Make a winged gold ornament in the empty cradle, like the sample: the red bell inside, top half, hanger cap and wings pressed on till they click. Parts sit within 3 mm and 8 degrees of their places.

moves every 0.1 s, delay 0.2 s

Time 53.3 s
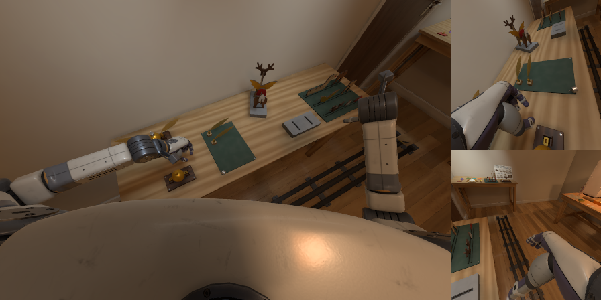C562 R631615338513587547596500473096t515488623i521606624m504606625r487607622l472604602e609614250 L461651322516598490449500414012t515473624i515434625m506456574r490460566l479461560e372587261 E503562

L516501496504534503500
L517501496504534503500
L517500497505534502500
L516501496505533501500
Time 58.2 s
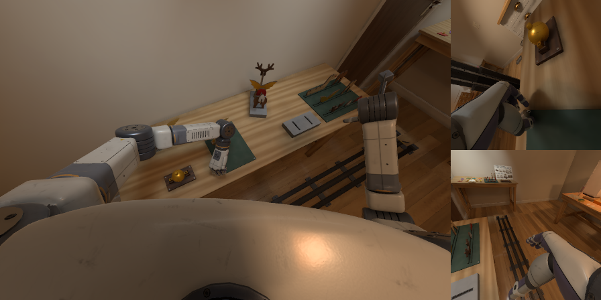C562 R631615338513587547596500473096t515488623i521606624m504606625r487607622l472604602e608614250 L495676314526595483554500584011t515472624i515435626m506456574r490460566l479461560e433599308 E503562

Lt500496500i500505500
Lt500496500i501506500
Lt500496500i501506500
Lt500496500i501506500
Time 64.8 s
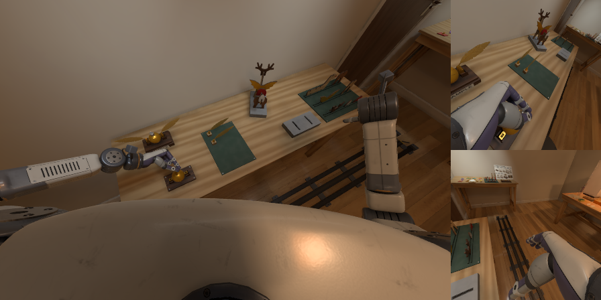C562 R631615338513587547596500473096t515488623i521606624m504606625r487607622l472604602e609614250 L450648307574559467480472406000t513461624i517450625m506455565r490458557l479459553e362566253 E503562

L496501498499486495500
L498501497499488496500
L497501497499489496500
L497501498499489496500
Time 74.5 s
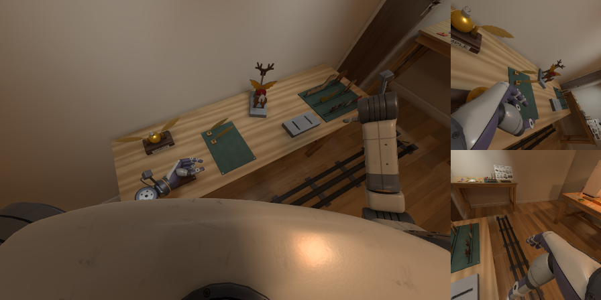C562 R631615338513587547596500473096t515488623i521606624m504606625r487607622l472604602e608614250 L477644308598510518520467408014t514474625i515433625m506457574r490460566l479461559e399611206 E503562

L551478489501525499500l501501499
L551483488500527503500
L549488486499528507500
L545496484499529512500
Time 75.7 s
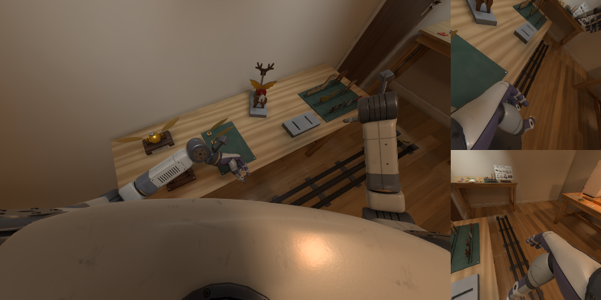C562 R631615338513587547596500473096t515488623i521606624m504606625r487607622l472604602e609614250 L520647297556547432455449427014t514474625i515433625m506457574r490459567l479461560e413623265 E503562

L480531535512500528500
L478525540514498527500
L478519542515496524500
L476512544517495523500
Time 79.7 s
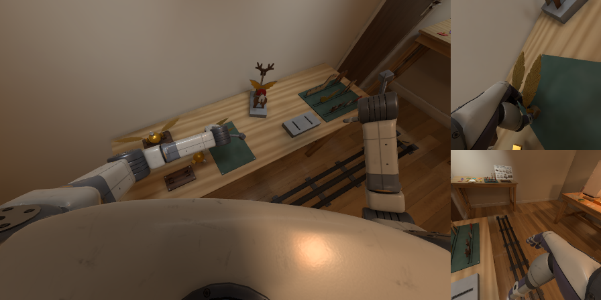C562 R631615338513587547596500473096t515488623i521606624m504606625r487607622l472604602e609614250 L485670355476597497511500401002t515465625i516440626m506457574r490459567l479461560e425611294 E503562

Lt501492497i501509497m500500498r500500497l500499498
Lt501489496i502512496m500500497l500500497
Lr500500497l501500497
Lt501488496i502511496m500500497r500500497l501500497
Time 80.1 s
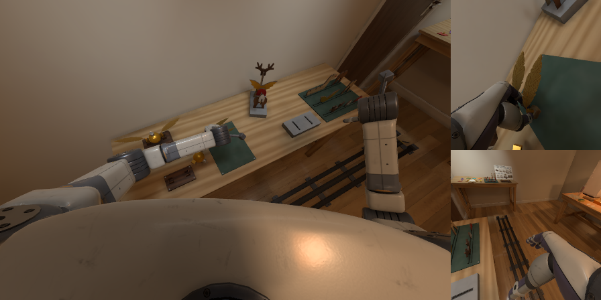C562 R631615338513587547596500473096t515488623i521606624m504606625r487607622l472604602e609614250 L485670355476597497511500401000t515464624i516441625m506457573r490459565l479461558e425611294 E503562

Lm500500497r500500497
Lm500500497r500500497l500500498
Lm500500497r500500497l500500498
hold
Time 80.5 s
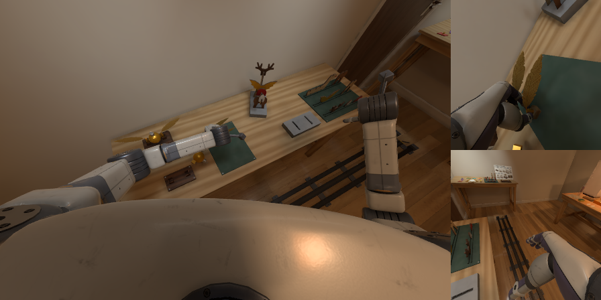C562 R631615338513587547596500473096t515488623i521606624m504606625r487607622l472604602e609614250 L485670355476597497511500401000t515464624i516442625m506457569r490460561l479461555e425611294 E503562

L501499500m500500497r500499497l500499498
L501493500
L500486500m500500497e496495505
L499480499r499499498l500499499e494493506
L496477495500499500500
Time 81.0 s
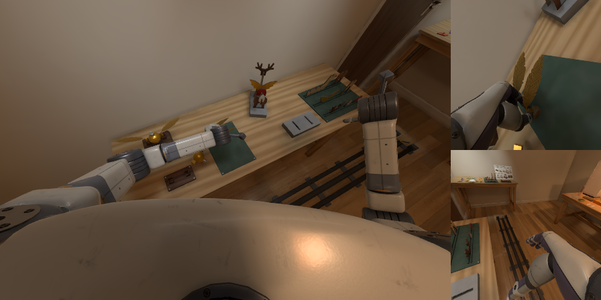C562 R631615338513587547596500473096t515488623i521606624m504606625r487607622l472604602e609614250 L485669355476597497511500401000t515464624i516442625m507456566r491459558l479460552e425611294 E503562

L488475483500498500500m500499498r499499499l500499499
L479475471500497500500
L473479462500497500500
L470484458500497500500e465498481
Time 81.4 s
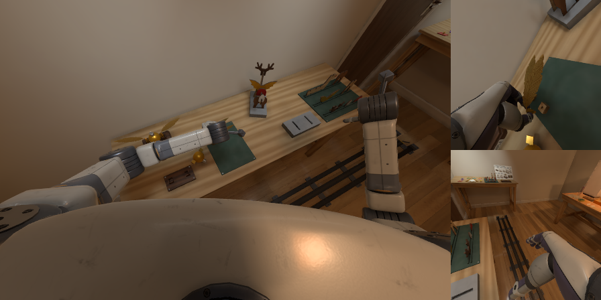C562 R631615338513587547596500473096t515488623i521606624m504606625r487607622l472604602e608614250 L482659350476597497513500401000t515463624i516442625m507456563r490458556l478459551e421609295 E503562

L469490455500497500500e465497478
L469493456500497500500e466497476
L469496456500497500500e467496473
L469500455499497500500e467495472
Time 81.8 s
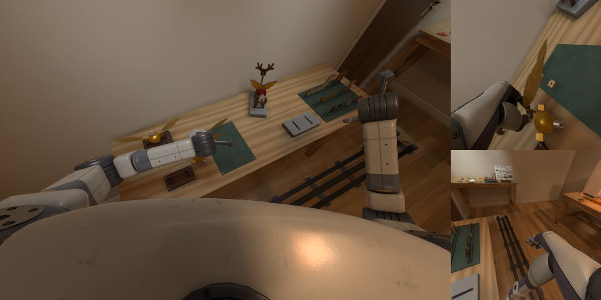C562 R631615338513587547596500473096t515488623i521606624m504606625r487607622l472604602e609614250 L470653333477597497517501401000t515463624i516442625m507455563r490458556l478459551e407609287 E503562

L470506457499496500500e470494471
L473512461500496500500e474494471
L482518474e483496478
L491522487500499500500e493500487
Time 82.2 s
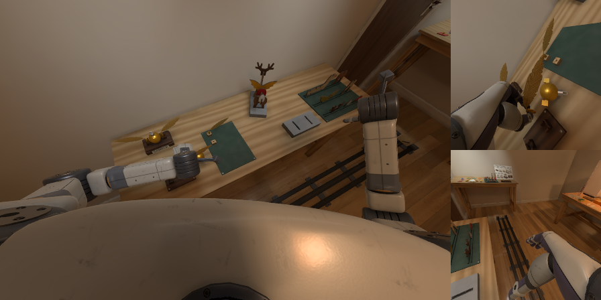C562 R631615338513587547596500473096t515488623i521606624m504606625r487607622l472604602e609614250 L458654315478597496522501402000t515463624i516442625m507455563r490458556l478459551e394607275 E503562

L497516496t502489496r500499499
hold
hold
hold
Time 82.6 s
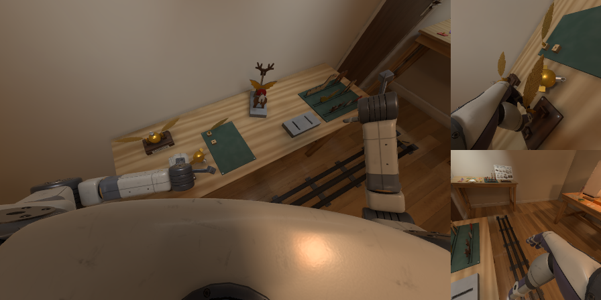C562 R631615338513587547596500473096t515488623i521606624m504606625r487607622l472604602e608614250 L454660310478597496523501403000t515463624i516442625m507455563r490457556l478459551e389606269 E503562

hold
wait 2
Rm500499500
Ri498500500m500485500r500492501l500499501
Ri496500500m500453485r500462496l502480507
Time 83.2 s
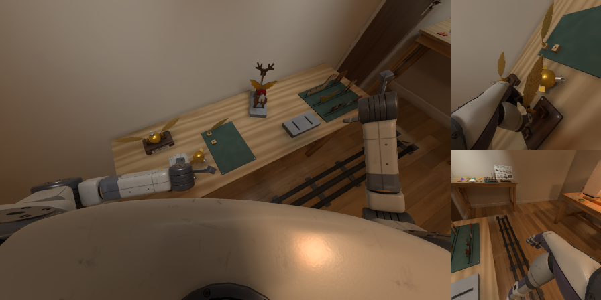C562 R631615338513587547596500473096t515488623i521606624m504606625r487607622l472604602e608614250 L454660310478597496523501403000t515464624i516442625m507455563r490457556l478459551e389606269 E503562

Ri495500500m501444465r502437471l505448499
Ri496500500m502456453r502445450l507437472
Rm502481463r502471450l505457453
Rr501494474l502484460
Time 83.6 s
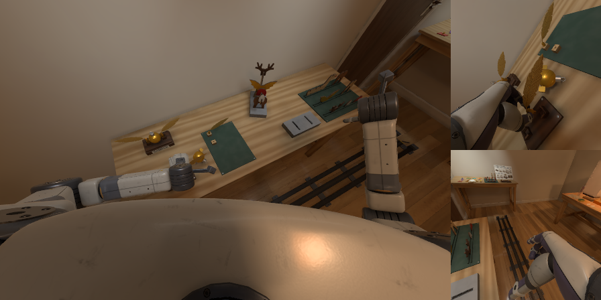C562 R631615338513587547596500473077t515488623i517605624m505554602r488555608l475568608e609614250 L454660310478597496523501403000t515464624i516442625m507455563r490457556l478459551e389606269 E503562

Rl500500483
Rr501500498l501500497
R494502499500499500500t500511501i500483501m500500499r500501496l501501497 L500494500
R482506498500497500500 L500483500
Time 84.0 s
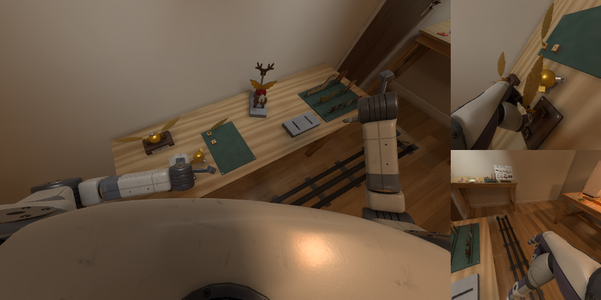C562 R631615338513587547596500473072t515488623i515605624m506544575r490540570l478539563e608614250 L454660310478597496523501403000t515464624i516442625m507455563r490457556l478459551e389606269 E503562

R469510496501495500500t500513501i500485501 L495472505
R457514495501493500500t500512500i500487500l500500499 L486464511
R451515494502492500500t500513500i500487500e487512488 L475464519
R447516494502490500500t500513500i500488500e487511487 L467469526
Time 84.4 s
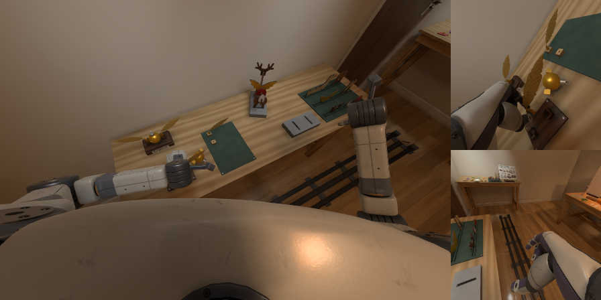C562 R622618337511587548598500478050t515500624i515588625m506544574r490540566l479539560e606616249 L452652311478597496523501403000t515464624i516442625m507455563r490457556l478459551e388605270 E503562

R447517494502489500500t500512500e486510487 L461474532
R447517494501489500500t500511500i500495500e485510487 L459478533
R448517493502489500500t500505500i500499500e485509488 L459480533
R448516493502488500500t501508499i501487498m500500499r500500499l500500499e486508488 L461481532
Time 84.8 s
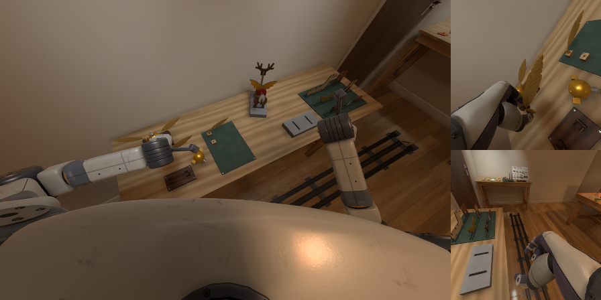C562 R601624335504586551600500492028t515516624i515575625m506544574r490540566l479539560e600621243 L439640322478597496523501403000t515464624i516442625m507455563r490457556l478459551e378592270 E503562

R448516493502487500500t500502500i500498500m500499500r500500501e486508489 L465482528
R448516493502487500500t501512498i501488498m500500499r500500499e487507490 L472484522
R447517494502487501500t502525493i503478493m500500497r500500497l500500497e487506491 L482489514
R448517494502486501500t499499500i499503500m500500501r500500501l501500500e487505491 L492495507
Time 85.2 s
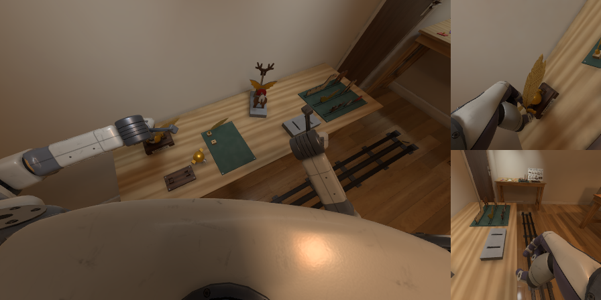C562 R578631332496584554600500509018t516523624i516568625m506543574r490540566l478539559e594624239 L423632334478597496523501403000t515464624i516442625m507455563r490457556l478459551e370579267 E503562

R448517493502486501500i498511502r500500501e487505492
R448516493502486501500m500500502r500500502l500500502e488505493 Lt503489497
R448516494502486501500l500500501e488505495
R448517494502485501500e488505496
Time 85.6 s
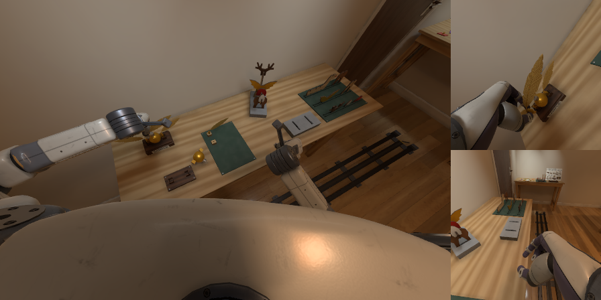C562 R556638329485583554596500528014t515526624i516567625m506543574r490540566l479539559e589627235 L420630337478597496523501403000t515464624i516442625m507455563r490457556l478459551e368575267 E503562

R448517494502484501500e489504497
R448517494502484502500e489503499
R448517494502484502500e490503501
R448517495502484502500e489503503
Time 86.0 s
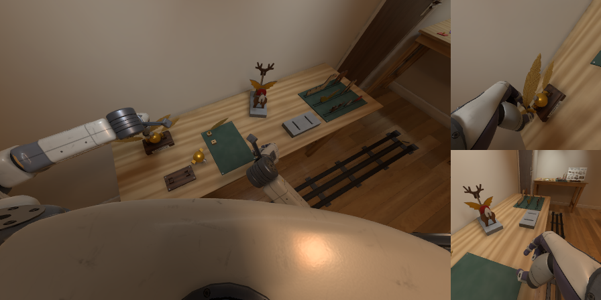C562 R534645326472581552588499548019t515523624i515571625m506543574r490540566l479539560e583629234 L420630337478597496523501403000t517464624i516442625m507455563r490457556l478459551e368575267 E503562

R449517495502483502500e490503505
R448518496502483502500e490503507
R449519496502482502500e490503509
R450519497502482503500e491502511 Lt500489496
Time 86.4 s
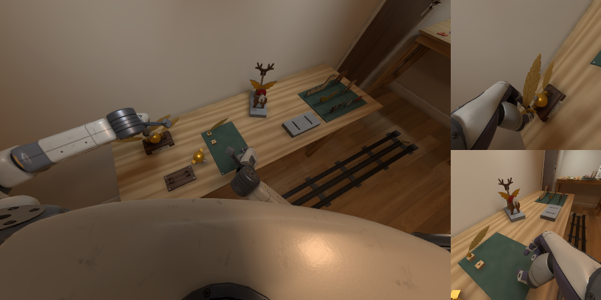C562 R512652324459579546574500567019t515522624i515571625m506543574r490540566l479539560e578630235 L420630337478597496523501403000t517464624i516442625m507455563r490457556l478459551e368575267 E503562

R452520498502481503500e493501514
R457520500502481503500e495500517
R466519503501484502500
R477518505500490502500
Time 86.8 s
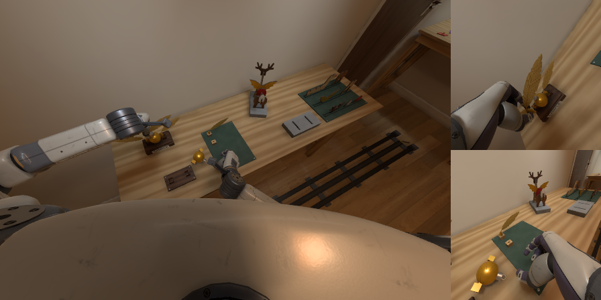C562 R491660323446576536555499584019t515522624i515571625m506543574r490540566l479539560e574631239 L420630337478597496523501403000t516464624i516442625m507455563r490457556l478459551e368575267 E503562

R486514505500495501500
R494507503
R499502501
hold
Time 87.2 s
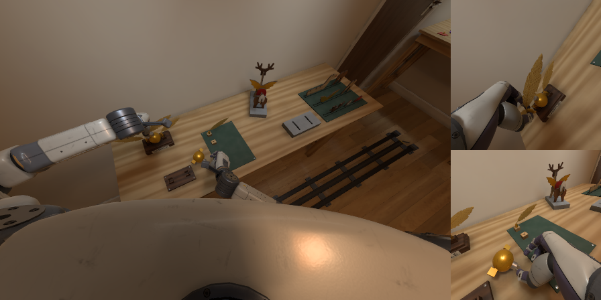C562 R481666324440574529543500590019t515522624i515571625m506543574r490540566l479539560e571631244 L420630337478597496523501403000t516464624i516442625m507455563r490457556l478459551e368575266 E503562

hold
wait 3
R498504502
R495509503
R492514505
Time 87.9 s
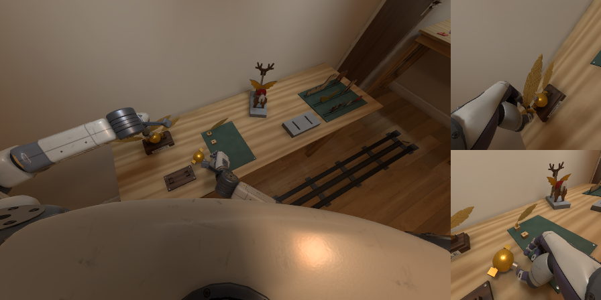C562 R482666324440574529544500590019t515522624i515571625m506543574r490540566l479539560e571631245 L420630337478597496523501403000t516464624i516442625m507455563r490457556l478459551e368575267 E503562

R489516506500499501500
R489515506
R491513505e491500507
R492510504
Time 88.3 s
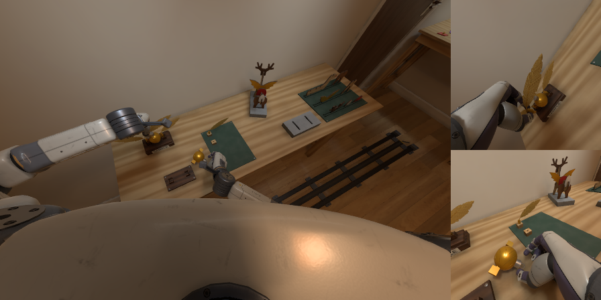C562 R478672326439574529543500590019t515522624i515571625m506543574r490540566l479539560e567632245 L420630337478597496523501403000t516464624i516442625m507455563r490457556l478459551e368575267 E503562

R493508503
R495505501
hold
hold
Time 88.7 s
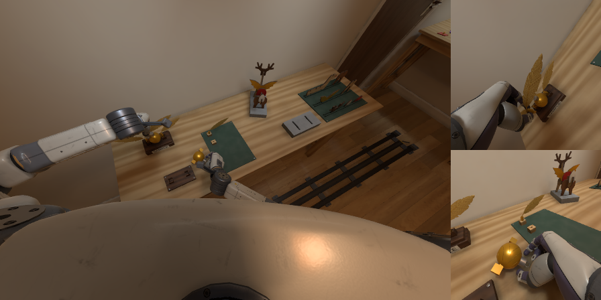C562 R475676328439574529543500590019t515522624i515571625m506543574r490540566l479539560e564632247 L420630337478597496523501403000t516464624i516442625m507455563r490457556l478459551e368575267 E503562

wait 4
Rt501505500i500496500
R500501500
Rt500504500i500496500
Rt500503500i500496500
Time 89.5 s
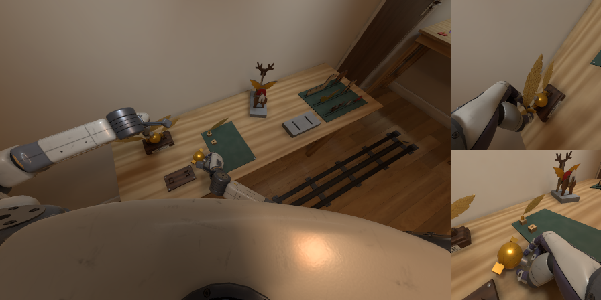C562 R474677328439574529543500590017t515524624i515569625m506543574r490540566l479539560e563632248 L420630337478597496523501403000t516464624i516442625m507455563r490457556l478459551e368575267 E503562

Rt500503500i500496500
Ri500496500
Rt500503500i500495500
Rt500503500i500495500
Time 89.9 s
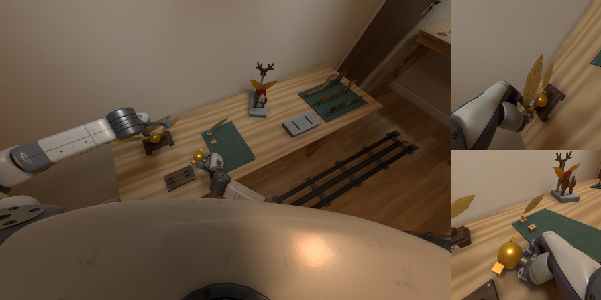C562 R474677328439574529543500590010t515529624i515565625m506543574r490540566l479539560e563632248 L420630337478597496523501403000t516464624i516442625m507455563r490457556l478459551e368575267 E503562

Rt500501500i500499500
Rt500504499i501495498
Rt501510497i502490496m500500497r500500497l500500497
Rt501514496i502486495l501500497
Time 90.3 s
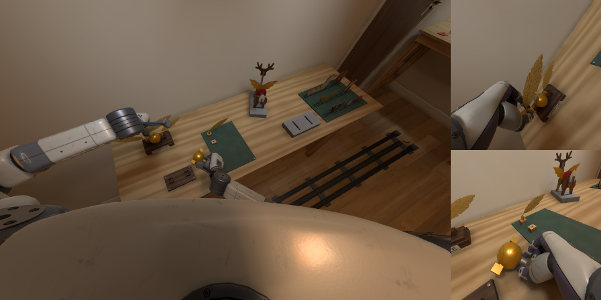C562 R474677328439574529543500590008t515530624i515562626m506543574r490540566l479539560e563632248 L420630337478597496523501403000t516464624i516442625m507455563r490457556l478459551e368575267 E503562

Ri502488496m500500497r500500497
Rt501514496m500500497r500500497l501501498
Rm500500497l501500498
Rm500500497r500500497l500500498
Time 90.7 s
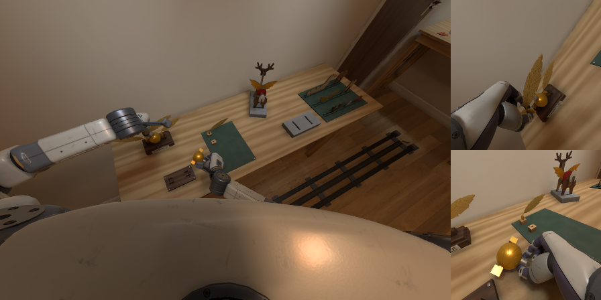C562 R474677328439574529543500590006t515530624i516560625m506544571r490540563l479539557e563632248 L420630337478597496523501403000t516464624i516442625m507455563r490457556l478459551e368575267 E503562

Rm500500497r500500497l500500498
hold
Rm500500497r500501497l500501498
hold
Rt502514496m500500497l500501498
hold
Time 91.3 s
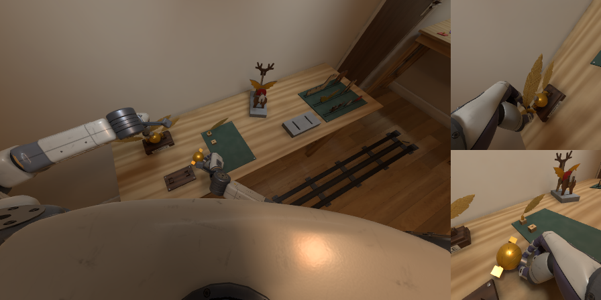C562 R474677328439574529543500590006t515531624i516560625m506544566r490540558l479540553e563632248 L420630337478597496523501403000t516464624i516442625m507455563r490457556l478459551e368575267 E503562

Rm500501498r500501499l500501499
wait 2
R500495500t503513496r499501499
R500490500
R500484500
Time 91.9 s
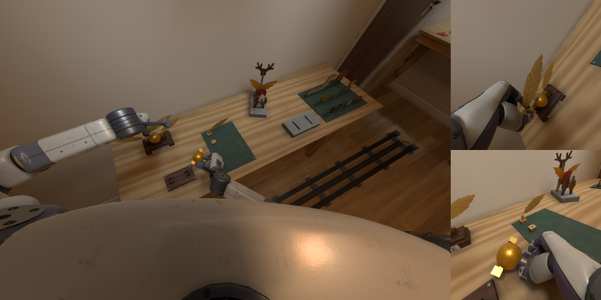C562 R474677328439574529543500590007t515531624i516560625m507545563r490542557l478542551e563632248 L420630337478597496523501403000t516464624i516442625m507455563r490457556l478459551e368575267 E503562

R500481500
R500481500
R500485501e503499504
R500491501
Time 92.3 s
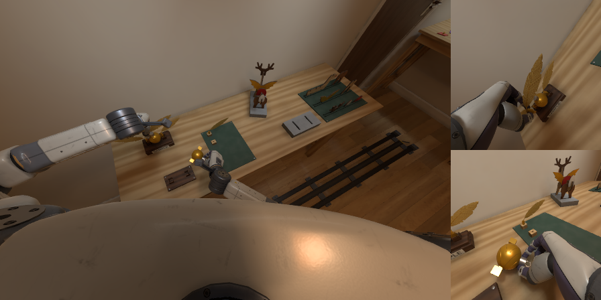C562 R474670328439574529543500590006t516531624i516560625m507545563r490542556l478542551e564632248 L420630337478597496523501403000t516464624i516442625m507455563r490457556l478459551e368575267 E503562

hold
hold
hold
hold
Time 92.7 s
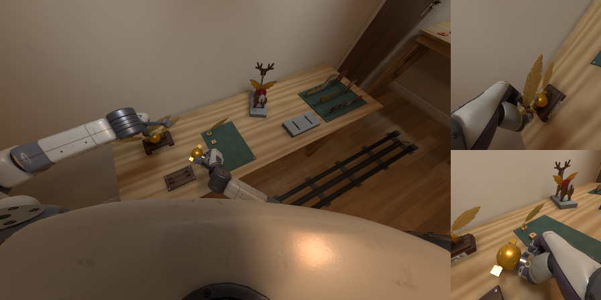C562 R474667328439574529543500590006t516531624i516560625m507545563r490542556l478542551e565632249 L420630337478597496523501403000t516464624i516442625m507455563r490457556l478459551e368575266 E503562

Lt502490497i502512496
hold
hold
R496494498499496497500
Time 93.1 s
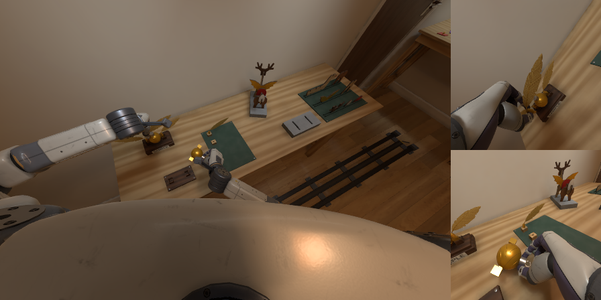C562 R474667328439574529543500590006t516531624i516560625m507545563r490542556l478542551e565632249 L420630337478597496523501403000t516464624i516442625m507455563r490457556l478459551e368575267 E503562

R492488496497491493500
R488483495496486490500
R487483495496482488500
R485482495496481486500e499490535
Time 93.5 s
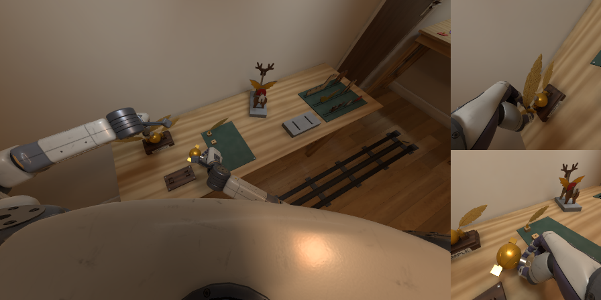C562 R472664326442578522535500594006t516531624i516560625m507545563r490542556l478542551e565631251 L420630337478597496523501403000t516464624i516442625m507455563r490457556l478459551e368575267 E503562

R485483495497480486500
R484484495498480485500
R485487496499480485500
R485487496500480485500
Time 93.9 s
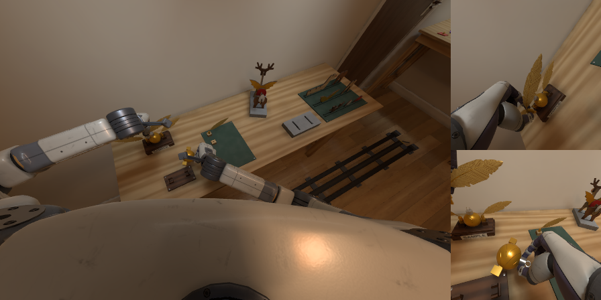C562 R467657324455589504508500600006t516531624i516560625m507545563r490542556l478542551e564627264 L420630337478597496523501403000t516464624i516442625m507455563r490457556l478459551e368575266 E503562

R486489495501480486500
R487489495502480486500e487484529
R486490495503480485500e486483528
R487490495504480486500e485483524
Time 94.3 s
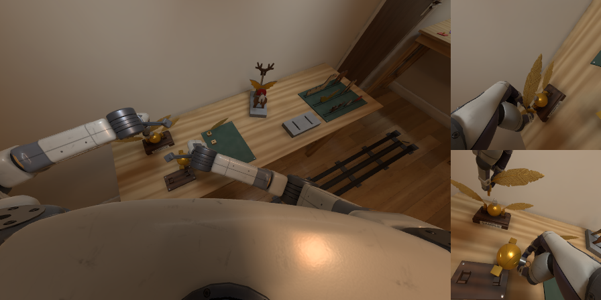C562 R462653321475597494480501598006t516531624i516560625m507545563r490542556l478542551e559622276 L420630337478597496523501403000t516464624i516442625m507455563r490457556l478459551e368575267 E503562

R487491494505480486500e486479527
R487491493506480487500e489471533
R488493493507481488500e488471531
R489494493508481488500
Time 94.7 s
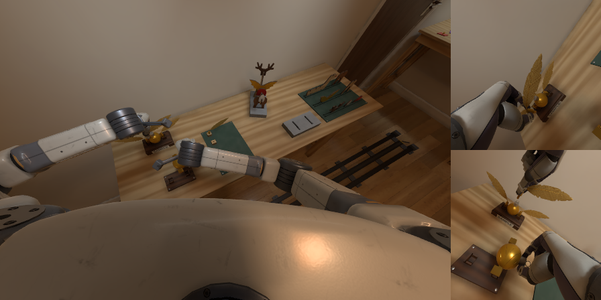C562 R457649319497600497453501588006t516531624i516560625m507545563r490542556l478542551e553615288 L420630337478597496523501403000t516464624i516442625m507455563r490457556l478459551e368575267 E503562

R490495492508480488500
R490494491509480489500
R491495491510481490500
R492496491511481491500e491496502
